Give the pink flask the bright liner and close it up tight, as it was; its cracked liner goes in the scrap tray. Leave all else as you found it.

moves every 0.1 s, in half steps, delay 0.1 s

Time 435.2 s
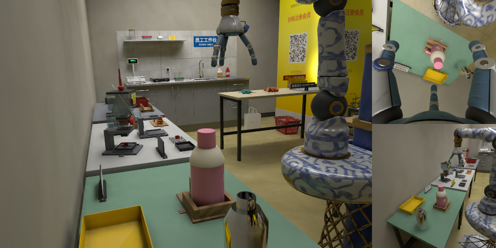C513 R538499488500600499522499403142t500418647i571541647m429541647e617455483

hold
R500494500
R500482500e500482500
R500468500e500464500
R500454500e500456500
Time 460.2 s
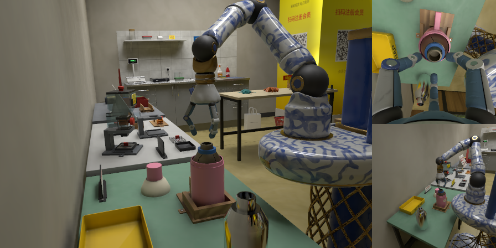C513 R513551457500600500599500489055t500464647i531518647m469518647e563455511

R501524503
R499534502t500505500m505497500
R500538500t500503499i496498499m504498499
R502534501t500508497i490494496m510494496
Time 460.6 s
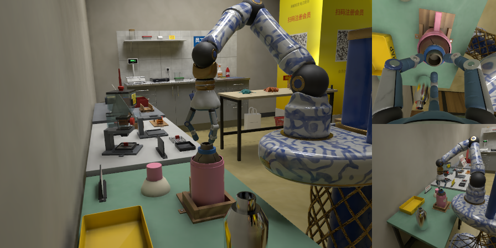C513 R513557457500600501599500489045t500469647i526515647m474515647e561456511

R502528501t500503500i498499500m502499500
R500516500t500502501i498499501m502499501
Rt500499501i499500501m501499501
Rt500506497i491495496m509494496
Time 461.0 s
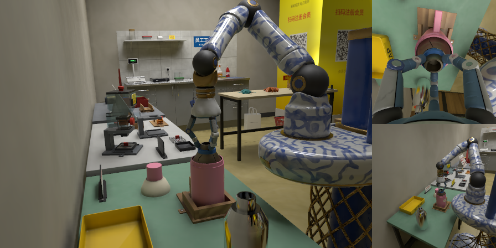C513 R513562457500600501599500489037t500473646i523513646m477514646e558458511

Rt500511495i484491492m515491493
Rt500513495i482490491m517490492
Ri483491492
Ri484491492
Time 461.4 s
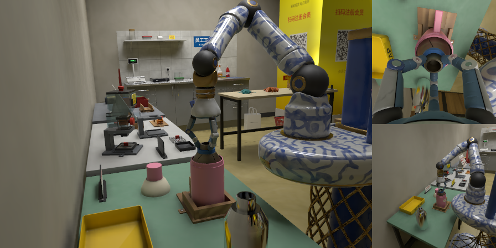C513 R513562457500600501599500489034t500475645i521512645m478512645e558458511

hold
R500496500
R500484500
R500466500
R500436500
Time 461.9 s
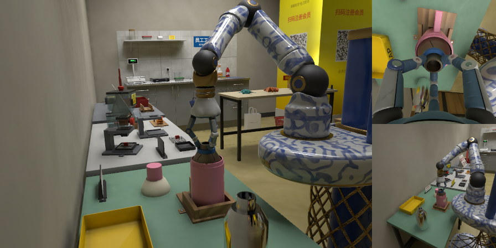C513 R513561457500600501599500489034t500475645i521512645m478512645e558457511

R500410500
R499392502500502500500
R497386501
R498388499
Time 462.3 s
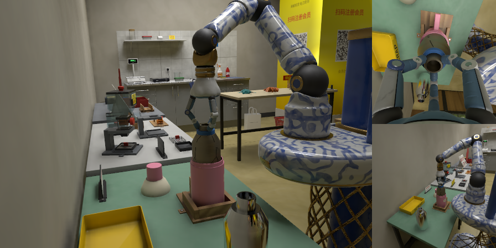C513 R513543457499600500599501488033t500475645i521512645m478512645e568452511

R496394498
R489404494m517492492
R481422485
R459452470
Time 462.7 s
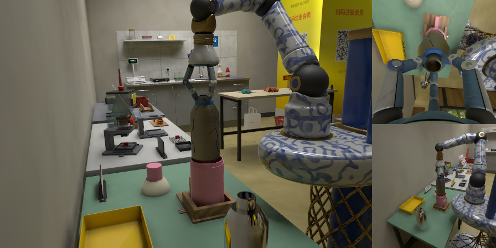C513 R513521457500600500599500488033t500475645i521512645m478512645e574449510

R440482455
R423502444
R415512438
R412522436
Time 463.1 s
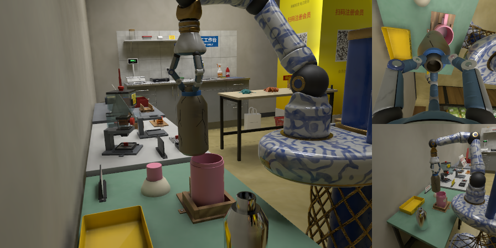C513 R501515448501600500599499488033t500475645i521512645m478512645e562449501

R413530437
R415540438e410552451
R419550440e416558449
R420556441e425560445
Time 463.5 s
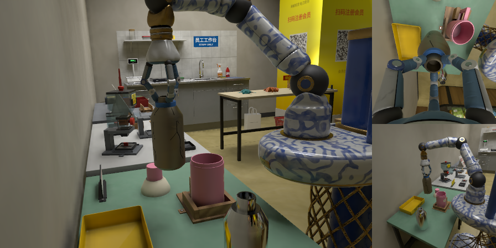C513 R483522435502600500599499488033t500475645i521512645m478512645e542458490

R422558441
R423558444
R423558444
R425556445500498504500
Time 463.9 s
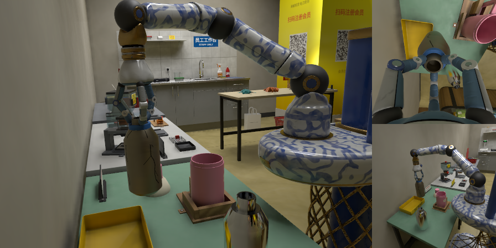C513 R466534422502600500599498488033t500475645i521512645m478512645e527471476

R430552448
R450538462
R466524478
R484510492
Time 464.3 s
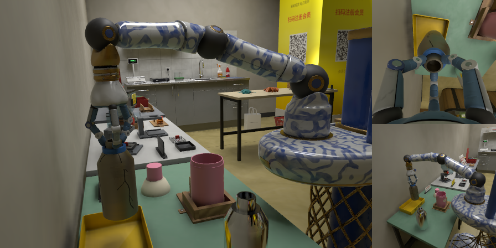C513 R452545412501600500599499489033t500475645i521512645m478512645e519486458

hold
hold
hold
hold
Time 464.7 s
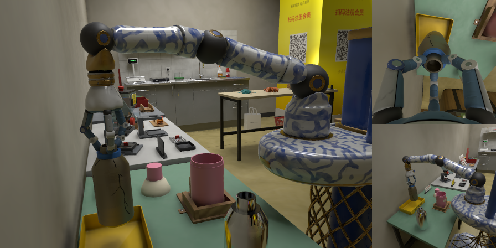C513 R450547411500600500599500489033t500475645i521512645m478512645e518488455

hold
hold
R501510494
R504526488
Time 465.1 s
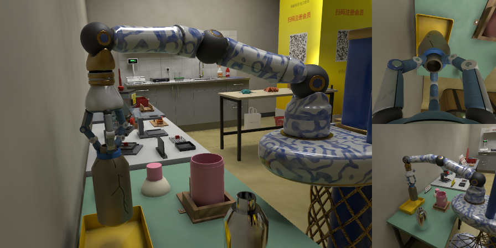C513 R450547411500600500599500489033t500475645i521512645m478512645e518488456

R504548488
R503562495
R501560498
R501548498e492524511
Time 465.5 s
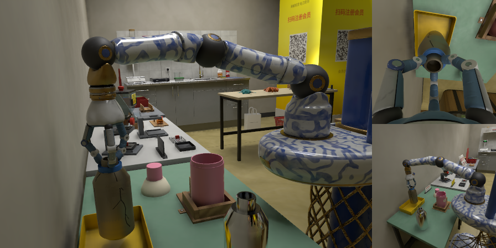C513 R451556409500600500599500489033t500475645i521512645m478512645e517492456

R503534499
R502524501t500509496i488493495m513494494
R501512503t500503499i496498499m505498499
Rt500499500i501500500m499500500
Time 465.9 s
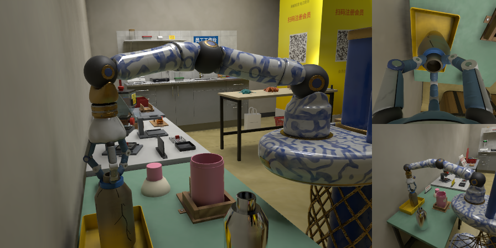C513 R451565409500600500599500489034t500475645i521512645m478512645e516496457

R500500500500502500500t500499500i501501500m499501500
Rt500499500i501501500m498501500
Rt500498500i501501500m498501500
R500500500t500497500i502502500m497502500
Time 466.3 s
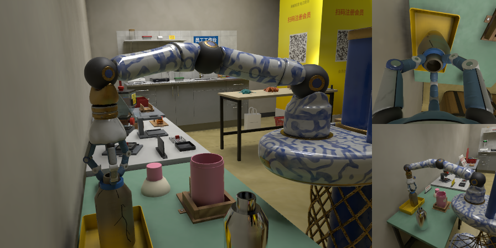C513 R451566409500600500599500488038t500472646i523513646m477513646e516496457

Ri502502500
R500498500t500498499
R500486500t500497500i504503500m497502500
R503470499t500496500
